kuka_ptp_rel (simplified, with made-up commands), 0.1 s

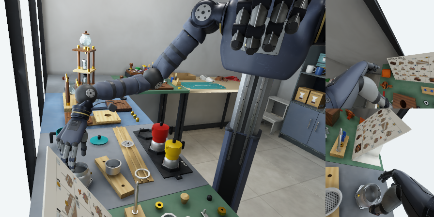R joints 13 31 4 69 54 -59 -44, 544 -420 101, 0 0 -100, 92 39 0, 76, tips 15 1 125, 24 92 126, 7 92 125, -10 40 66, -22 39 59. L joints 88 16 -63 84 51 -97 55, 630 39 536, 0 0 -100, -100 0 0, 96, tips 15 12 123, 21 -106 124, 4 -106 125, -13 -107 122, -28 -104 102. Torso joints 899. Base. Camera 949 86 538, -83 -43 -35, -50 86 11

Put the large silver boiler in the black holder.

R: PTP_REL {A1 0.08, A2 -0.51, A3 -0.16, A4 -1.44, A5 0.16, A6 1.08, A7 -1.12}
R: GRIP(76.4)
